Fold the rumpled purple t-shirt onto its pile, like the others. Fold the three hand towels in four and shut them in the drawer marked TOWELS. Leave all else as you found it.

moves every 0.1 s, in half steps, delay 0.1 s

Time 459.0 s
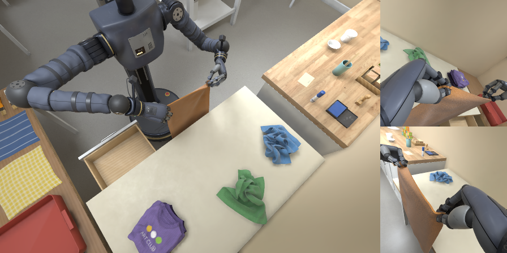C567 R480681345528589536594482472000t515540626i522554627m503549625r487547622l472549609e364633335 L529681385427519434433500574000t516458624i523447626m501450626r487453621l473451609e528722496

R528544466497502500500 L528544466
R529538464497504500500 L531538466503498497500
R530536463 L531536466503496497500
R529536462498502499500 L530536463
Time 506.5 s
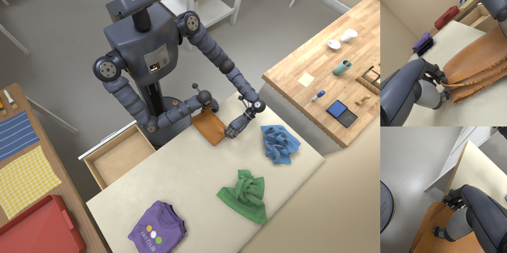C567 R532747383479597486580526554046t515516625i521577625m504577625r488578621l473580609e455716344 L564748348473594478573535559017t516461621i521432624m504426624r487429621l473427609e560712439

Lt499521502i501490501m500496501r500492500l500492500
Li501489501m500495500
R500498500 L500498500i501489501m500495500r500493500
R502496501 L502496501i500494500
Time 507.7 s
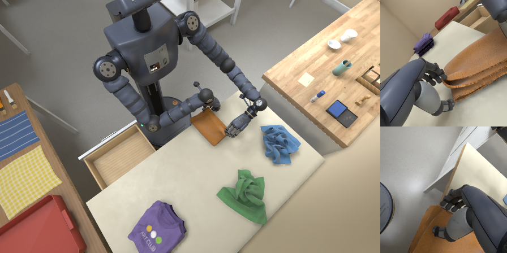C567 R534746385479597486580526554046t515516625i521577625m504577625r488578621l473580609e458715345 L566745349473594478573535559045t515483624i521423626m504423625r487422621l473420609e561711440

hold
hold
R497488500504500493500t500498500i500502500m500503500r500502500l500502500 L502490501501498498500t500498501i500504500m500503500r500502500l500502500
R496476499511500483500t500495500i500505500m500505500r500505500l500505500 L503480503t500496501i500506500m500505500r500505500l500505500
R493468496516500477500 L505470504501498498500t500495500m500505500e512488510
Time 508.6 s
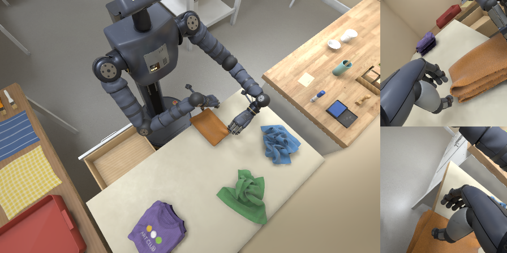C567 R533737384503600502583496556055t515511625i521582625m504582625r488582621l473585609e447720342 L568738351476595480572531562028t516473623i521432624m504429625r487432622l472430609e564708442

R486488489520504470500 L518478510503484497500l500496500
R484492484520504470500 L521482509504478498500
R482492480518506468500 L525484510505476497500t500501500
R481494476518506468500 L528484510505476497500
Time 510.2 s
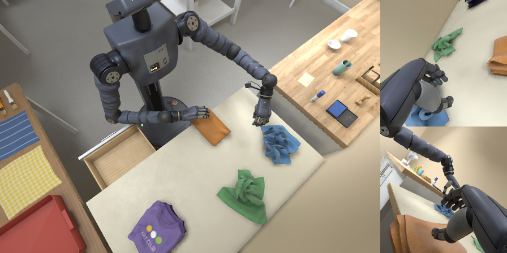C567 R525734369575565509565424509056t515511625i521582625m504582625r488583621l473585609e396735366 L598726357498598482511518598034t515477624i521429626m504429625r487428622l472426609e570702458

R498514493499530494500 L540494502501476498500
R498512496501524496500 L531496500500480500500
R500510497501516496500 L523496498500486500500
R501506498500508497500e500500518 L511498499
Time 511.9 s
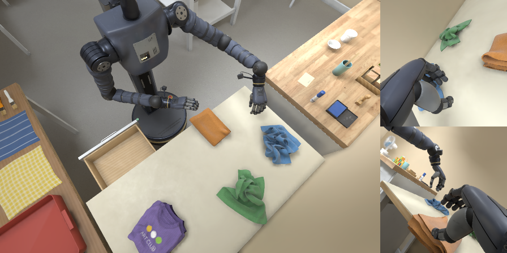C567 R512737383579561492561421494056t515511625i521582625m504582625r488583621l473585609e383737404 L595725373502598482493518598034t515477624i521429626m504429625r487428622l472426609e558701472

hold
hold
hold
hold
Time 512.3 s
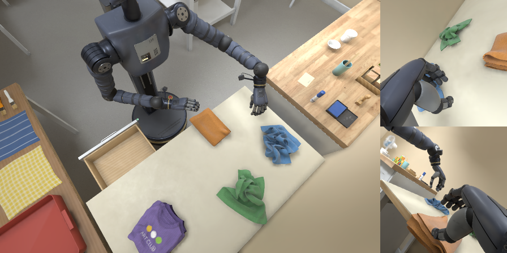C567 R512737383579561492561421494056t515511625i521582625m504582625r488583621l473585609e383737404 L595725373502598482493518598034t515477624i521429626m504429625r487428622l472426609e558701472

hold
hold
hold
Re502500510
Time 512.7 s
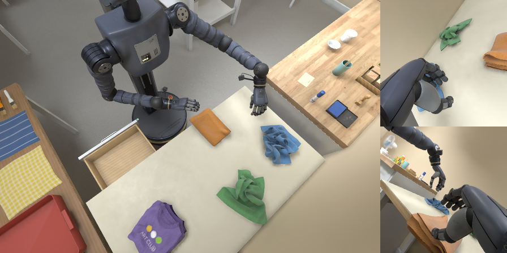C567 R512737383579561492561421494056t515511625i521582625m504582625r488583621l473585609e383737404 L595725373502598482493518598034t515477624i521429626m504429625r487428622l472426609e558701472

Re507500526
Re513498541
Re518496551
Re523494557
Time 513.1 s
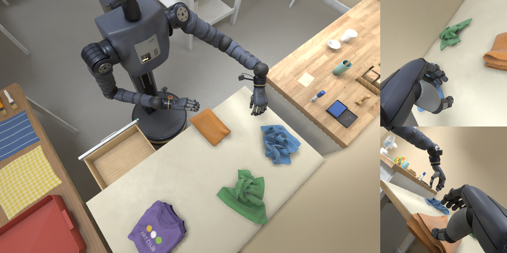C567 R512737383579561492561421494056t515511625i521582625m504582625r488583621l473585609e384736409 L595725373501598482493518598034t515477624i521429626m504429625r487428622l472426609e558701472

Re528490564
R500504500500502500500t500494500i500506500m500506500r500506500l500506499e527490558
R502512501500506500500t500493500i500507500m500507500r500507500e510492535
R503520503500512500500i500506500r500506500e497496513
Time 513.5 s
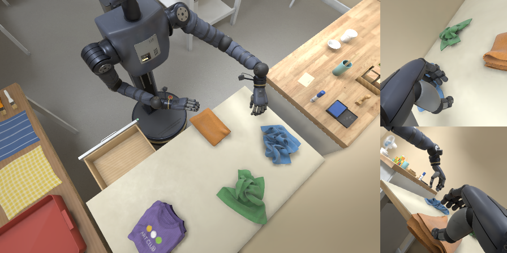C567 R512738383579561492561421494058t515510625i521583625m504583625r488584621l473587609e389735422 L595725373502598482493518598034t515477624i521429626m504429625r487428622l472426609e558701472

R503528503500518500500e490498502
R506534502500522500500l500501500e490498500
R509534502500522500500e497498500
R509534502500522500500e505500504
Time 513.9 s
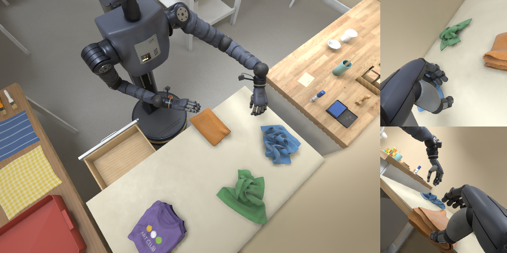C567 R513743383577561482560421486069t515505625i521589625m504589625r487590621l473591608e388734423 L595725373502598482493518598034t515477624i521429626m504429625r487428622l472426609e558701472

R511532499500520500500e509502505
R514530496500518500500e516502500
R516530493500518500500e518504494
R518526491500518500500e523506491
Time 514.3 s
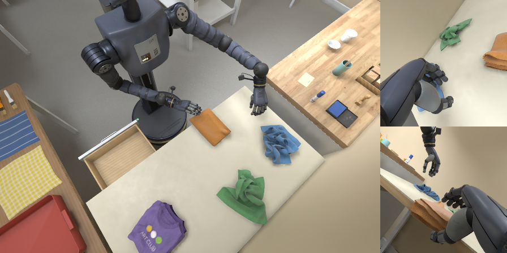C567 R515751382573561471557421477070t515504625i521589625m504589625r487590621l473592608e390734423 L595725373502598482493518598034t515477624i521429626m504429625r487428622l472426609e558701472

R521518487499518502500e529504496
R527508483499516502500e535504495
R528504482500512500500e536506491
R528502482500508500500e531506487
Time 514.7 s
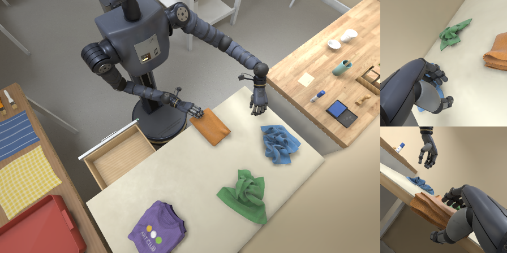C567 R520755379569561461554421470070t515504625i521589625m504589625r487590621l473592608e396735421 L595725373502598482493518598034t515477624i521429626m504429625r487428622l472426609e558701472

R525498482500506500500e529504487
R521498484502506501500e524502486
R516500487e519504487
R511500493500502500500e510504490
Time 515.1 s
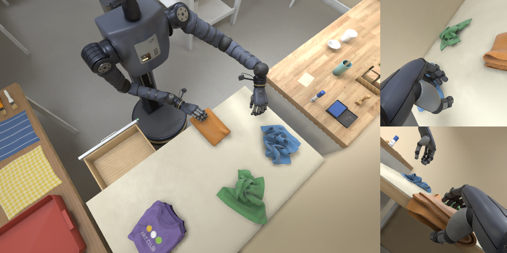C567 R525755375567562458552421467070t515504625i521589625m504589625r487590621l473592608e402736418 L595725373502598482493518598034t515477624i521429626m504429625r487428622l472426609e558701472

Re505502494
hold
R498500499
hold
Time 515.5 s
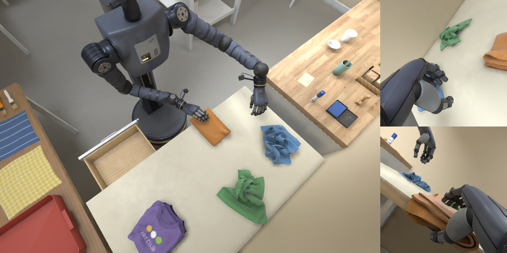C567 R527755374566562457552421467070t515504625i521589625m504589625r487590621l473592608e404737417 L595725373502598482493518598034t515477624i521429626m504429625r487428622l472426609e558701472

R500500500
hold
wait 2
R499496502t500504500i500494500m500495500r500495500l500495501
R497494500
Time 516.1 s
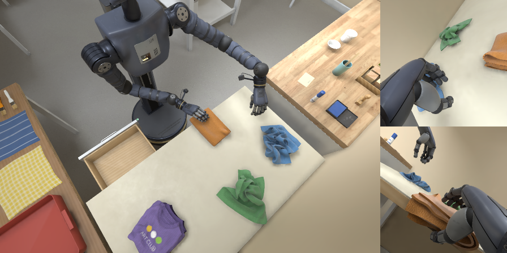C567 R527755374566562457552421467070t515504625i521589625m504589625r487590621l473592608e404737417 L595725373502598482493518598034t515477624i521429626m504429625r487428622l472426609e558701472

R496494502t500504500i500495500m500495500r500495500l500495500e494502492
R496492502t500504500i500495500m500495500r500495500l500496500e493502486
R497492500t500504500i500495500m500495500r500495500l500496500e493502489
R497494500t500504500i500495500m500495500r500495500l499495500e495502493
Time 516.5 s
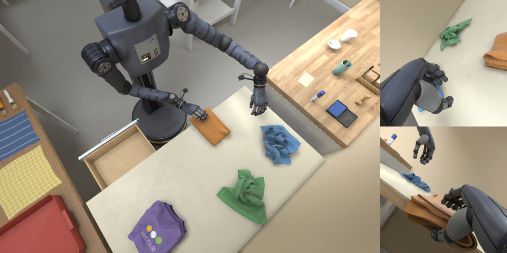C567 R526753374566562457552421467059t515509625i521582625m504583625r488584621l473585609e402737416 L595725373502598482493518598034t515477624i521429626m504429625r487428622l472426609e558701472

R496494502t500504500i500495500m500495500r500495500l499495500e495502493
R497492503t500504500i500495500m500495500r500495500l500496500e494502492
R497492503t500504500i500495500m500495500r500495500l500495500e495502491
R497492500t500504500i500495500m500495500r500495500l500495500e495502491
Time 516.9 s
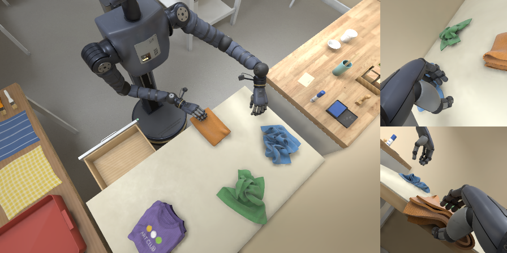C567 R525752375566562457552421467046t515514625i521575625m504575625r488576621l472578609e401738414 L595725373501598482493518598034t515477624i521429626m504429625r487428622l472426609e558701472

R497492500t500505500i500495500m500495500r500495500l500495500e495502488
R496494502t500505500i500495500m500495500r500495500l500495500e495502488
Rt500505500i500495500m500495500r500495500l500495500e495502488
Rt500505500i500495500m500495500r500495500l500495500e496502483
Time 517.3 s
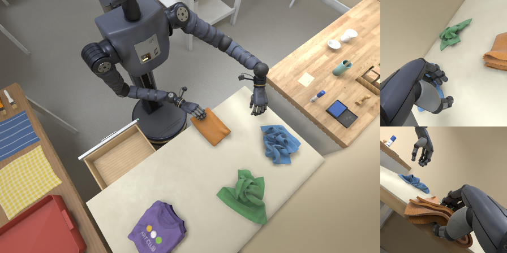C567 R525750375566562457552421467036t515519625i521569625m504570625r488571621l473572609e400738412 L595725373502598482493518598034t515477624i521429626m504429625r487428622l472426609e558701472

R499500502t500505500i500495500m500495500r500495500l500495500
Rt500506500i500495500m500495500r500495500l500495500e497502482
R497500500t500506500i500495500m500495500r500495500l500495500
R497500500t500506500i500495500m500494500r500495500l500495500e497502479
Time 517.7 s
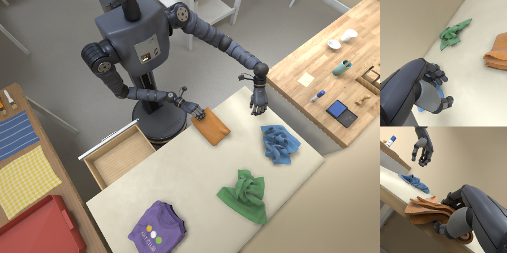C567 R525750375566562457552421467024t515524625i521563626m504564626r488564621l473566609e400738409 L595725373502598482493518598034t515477624i521429626m504429625r487428622l472426609e558701472

Rt500507500i500494500m500494500r500495500l500495500e497502479
R497500500t500507500i500494500m500494500r500495500l500495500
Rt500508499i500493499m500494499r500495500l500495500e498500490
Rt501510499i500492499m500493499r500495500l500495500
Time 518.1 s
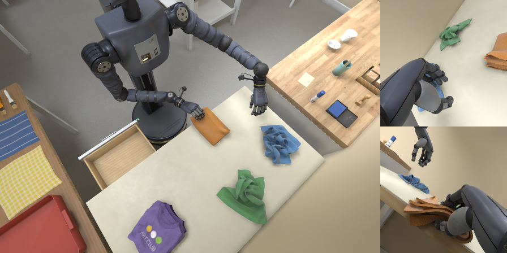C567 R524750375566562457552421467015t514528625i521558626m504558626r488558622l472559609e399739405 L595725373502598482493518598034t515477624i521429626m504429625r487428622l472426609e558701472

R499500502t501506499i500492499m500493499r500495500l500495500
Ri499497499m500493499r500495500l500495500
Rt501516496i499492497m501495497r500493500l500494500
Rt503531490i498486494m501492496
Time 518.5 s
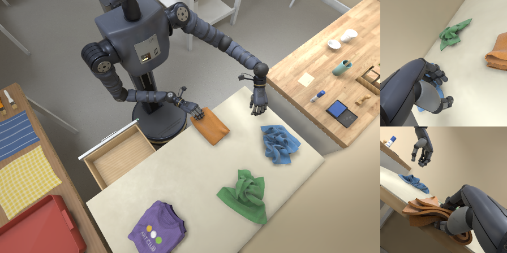C567 R524750375566561457552421467012t514527626i522555627m503554627r487553622l472553609e399739404 L595725373502598482493518598034t515477624i521429626m504429625r487428622l472426609e558701472

Rt505543482i498479491m501489494
Rt506544479i498477489m501488493r502493496
Rr502492496
hold
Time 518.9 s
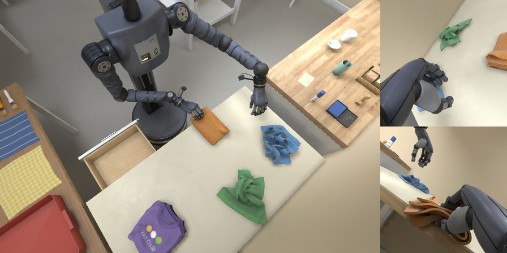C567 R524750375566561457552421467007t514532625i521555626m503554626r487550623l472549609e399739404 L595725373502598482493518598034t515477624i521429626m504429625r487428622l472426609e558701472

Rm502487494r501494497
hold
Ri498476489
hold
R498500499
R501482493505500504500e503502497
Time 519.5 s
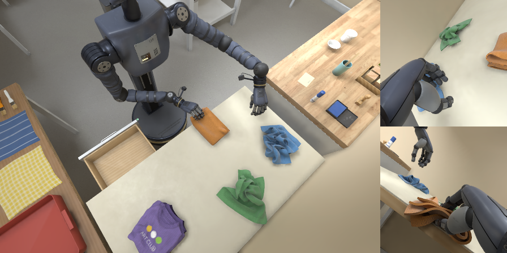C567 R524750375566561457552421467007t515532625i522555626m504554627r487550623l472549609e399739404 L595725373502598482493518598034t515477624i521429626m504429625r487428622l472426609e558701472

R505460488509500508500e508502484
R508436481514502509500e518502456
R508422475515502513500e530500439
R506418474519498515500e537498437
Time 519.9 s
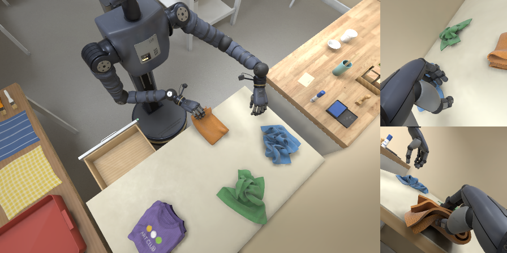C567 R525740372563568461555426461007t515532625i522555626m504554627r487550623l472549609e400739400 L595725373502598482493518598034t515477624i521429626m504429625r487428622l472426609e558701472

R503418477519494515500e544494440
R502418476516492516500e548490439
R500418474514492514500t505542480e552482421
R499418473515492513500e554468397
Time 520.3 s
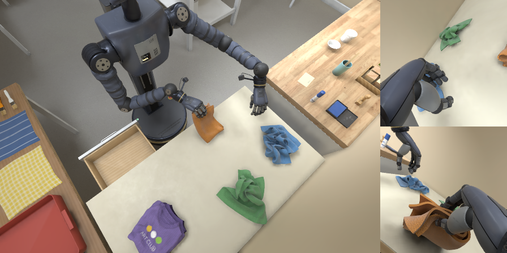C567 R525723367556578473565438455007t515532625i522554626m505554627r487550622l472549609e409738386 L595725373502598482493518598034t515477624i521429626m504429625r487428622l472426609e558701472

R494422469515490513500e551456384
R488426467517490517500e544442381
R481434463519488518500m500487493e532434386
R471454466516480516500e500446409
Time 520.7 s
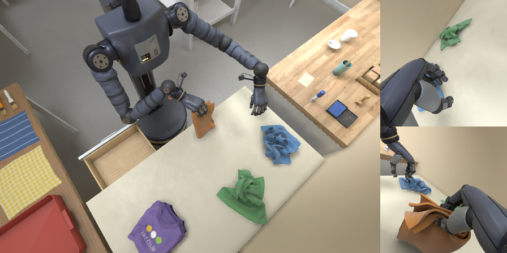C567 R523707361548586486574451454007t515532626i522554626m504553626r487550622l472549609e420729363 L595725373502598482493518598034t515477624i521429626m504429625r487428622l472426609e558701472

R461476468510474513500e467464434
R447488470507470511500t505543479i497476489e444472446
R437492469505468509500e430472450
R429494470505470509500e420470455
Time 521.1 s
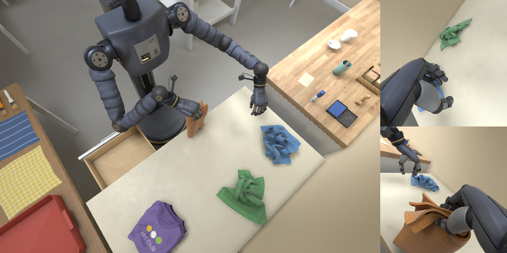C567 R514702354541591500586461467006t515531626i522553626m501552626r487549622l472549609e415719346 L595725373501598482493518598034t515477624i521429626m504429625r487428622l472426609e558701472

R425492472506470508500t505544479
R422496472506470508500
R422498472505470509500
R424498473505470509500
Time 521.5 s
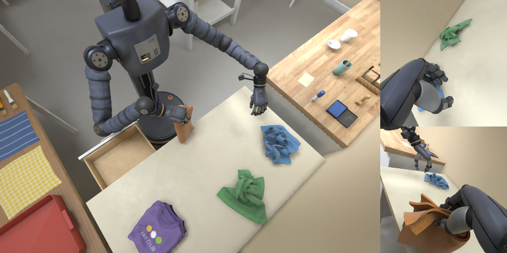C567 R497701348534593512593467486006t516531626i522553626m501552626r487549622l472549609e396712338 L595725373501598482493518598034t515477624i521429626m504429625r487428622l472426609e558701472

R424498476505468509500
R423500478504468508500
R421500479502468507500e442476501
R422502482502468507500
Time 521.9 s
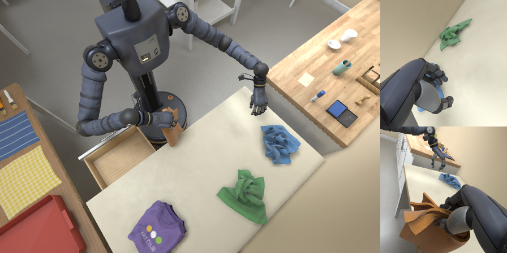C567 R480700343525595521596473507006t517531626i522553626m501551625r487548622l472549609e380705335 L595725373501598482493518598034t515477624i521429626m504429625r487428622l472426609e558701472

R422504485501468506500
R419504488501468506500
R419506488501468506500
R419508488501468506500
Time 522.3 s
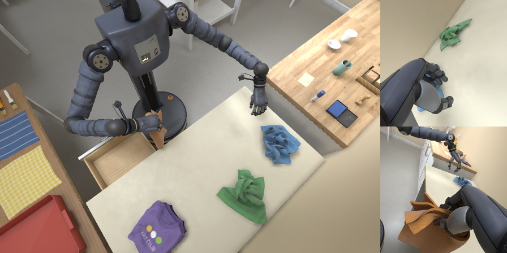C567 R460701340516595526592476532006t517531626i522553626m501551625r487548622l472549609e365699337 L595725373501598482493518598034t515477624i521429626m504429625r487428622l472426609e558701472

R421510489501468506500
R421510489499468507500
R421512489499466507500e464468506
R422518488499468507500
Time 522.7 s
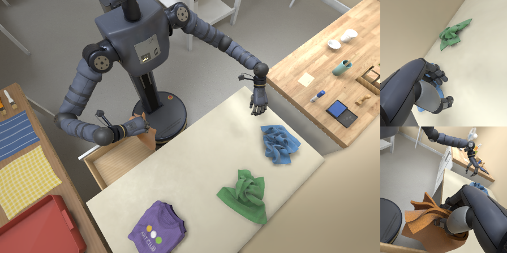C567 R445703337507596528584479551006t518531626i522553626m501551625r488548621l472549609e359695339 L595725373501598482493518598034t515477624i521429626m504429625r487428622l472426609e558701472

R425526487498470506500
R431536490498470506500
R442548491498470506500e479482506
R465562495499478504500e485482503
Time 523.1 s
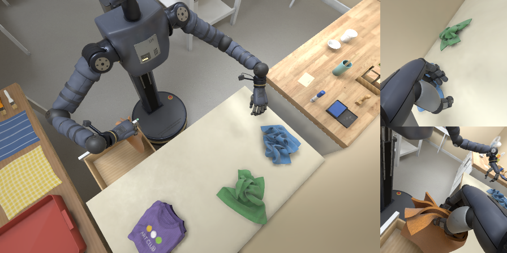C567 R427711335497596527569483570005t519532626i522553626m501551625r488547621l472549609e351689342 L595725373501598482493518598034t515477624i521429626m504429625r487428622l472426609e558701472

R484574497497486503500e495502506
R494574501499492502500e502520510
R499568502
R499552502499498502500
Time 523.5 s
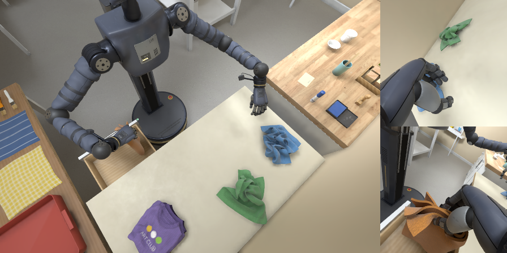C567 R425725334494596527564483575005t520532626i522554627m501551625r488547621l472549609e350690343 L595725373502598482493518598034t515477624i521429626m504429625r487428622l472426609e558701472

R499536502
R500518500500498500500
hold
hold
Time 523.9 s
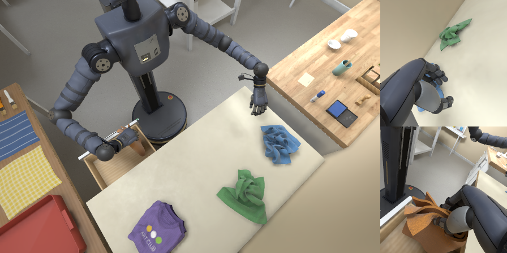C567 R425732334493596527563483576005t520532626i522554627m501550625r488547621l472549609e351694345 L595725373502598482493518598034t515477624i521429626m504429625r487428622l472426609e558701472

hold
hold
hold
R500500500
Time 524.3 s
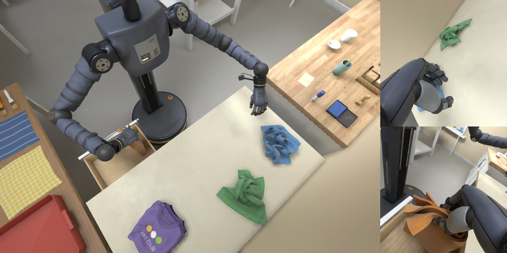C567 R425732334493596527563483576005t520532626i522554627m501550625r488547621l472549609e351694345 L595725373502598482493518598034t515477624i521429626m504429625r487428622l472426609e558701472

hold
hold
hold
hold
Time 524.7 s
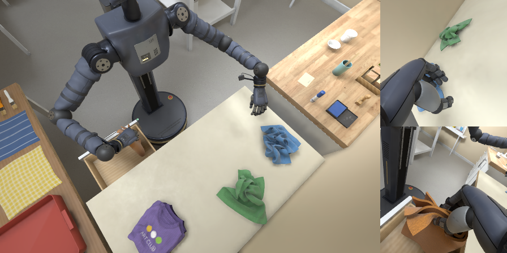C567 R425732334493596527563483576005t520532626i522554627m501550625r488547621l472549609e351694345 L595725373502598482493518598034t515477624i521429626m504429625r487428622l472426609e558701472

hold
hold
hold
hold
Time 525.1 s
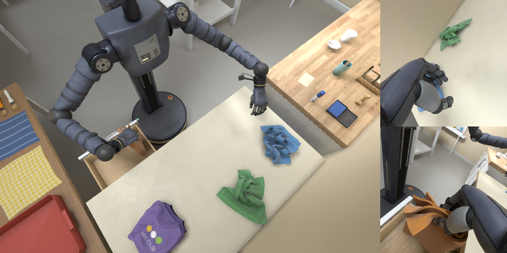C567 R425732334493596527563483576005t520532626i522554627m501550625r488547621l472549609e351694345 L595725373502598482493518598034t515477624i521429626m504429625r487428622l472426609e558701472

hold
hold
hold
hold
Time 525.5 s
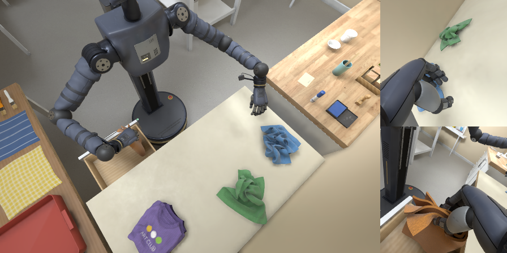C567 R425732334493596527563483576005t520532626i522554627m501550625r488547621l472549609e351694345 L595725373502598482493518598034t515477624i521429626m504429625r487428622l472426609e558701472

hold
hold
hold
hold
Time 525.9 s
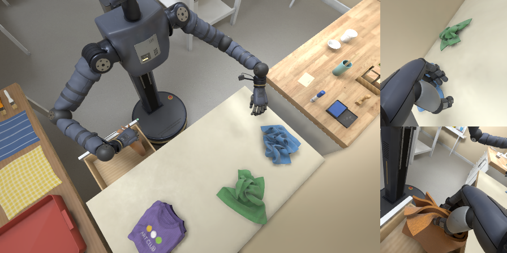C567 R425732334493596527563483576005t520532626i522554627m501550625r488547621l472549609e351694345 L595725373502598482493518598034t515477624i521429626m504429625r487428622l472426609e558701472

hold
hold
hold
hold
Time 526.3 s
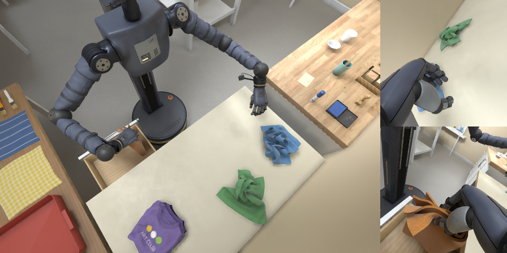C567 R425732334493596527563483576005t520532626i522554627m501550625r488547621l472549609e351694345 L595725373502598482493518598034t515477624i521429626m504429625r487428622l472426609e558701472

hold
hold
hold
hold
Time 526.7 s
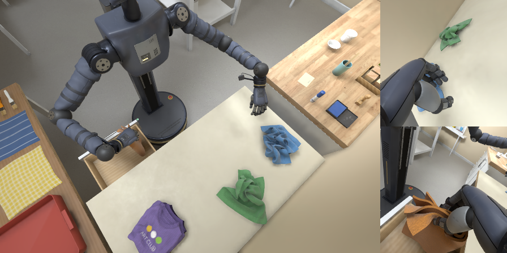C567 R425732334493596527563483576005t520532626i522554627m501550625r488547621l472549609e351694345 L595725373502598482493518598034t515477624i521429626m504429625r487428622l472426609e558701472

hold
hold
hold
hold
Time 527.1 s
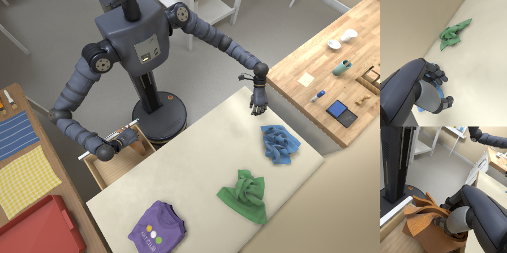C567 R425732334493596527563483576005t520532626i522554627m501550625r488547621l472549609e351694345 L595725373502598482493518598034t515477624i521429626m504429625r487428622l472426609e558701472

hold
hold
hold
hold
hold
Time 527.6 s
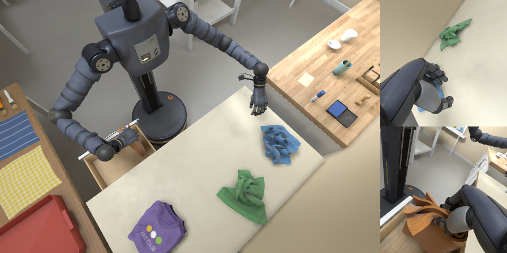C567 R425732334493596527563483576005t520532626i522554627m501550625r488547621l472549609e351694345 L595725373502598482493518598034t515477624i521429626m504429625r487428622l472426609e558701472

hold
hold
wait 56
R508506506497500500500
R514514511
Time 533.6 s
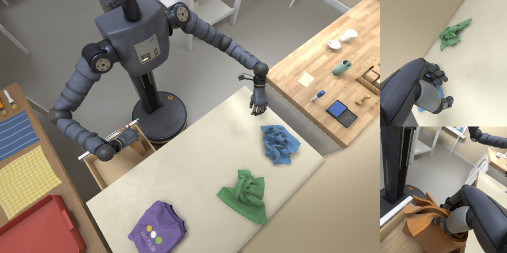C567 R425732334493596527563483576005t520532626i522554627m501550625r488547621l472549609e351694345 L595725373502598482493518598034t515477624i521429626m504429625r487428622l472426609e558701472

R515524513499502502500
R512532510499504502500
R505540504
R497542497498502499500
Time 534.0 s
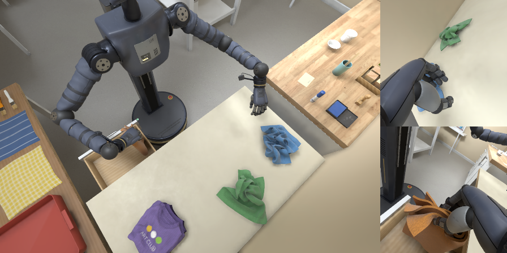C567 R428738337493596526565485575005t520532626i522554627m501550625r488547621l472549609e353698346 L595725373502598482493518598034t515477624i521429626m504429625r487428622l472426609e558701472

R488538490498502499500
R481534485501504498500
R475526480
R469518477501502498500
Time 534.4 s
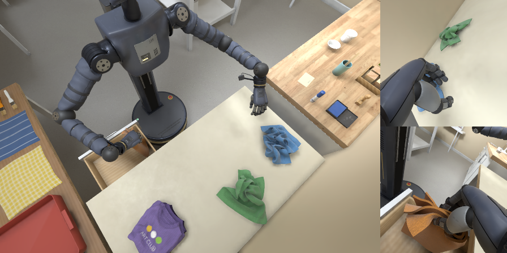C567 R426745335495596526566484573005t520532626i522554627m501551625r488547621l472549609e352699348 L595725373502598482493518598034t515477624i521429626m504429625r487428622l472426609e558701472

R468514473
R468514473501500498500
R469514475501500498500
R468516476501502498500
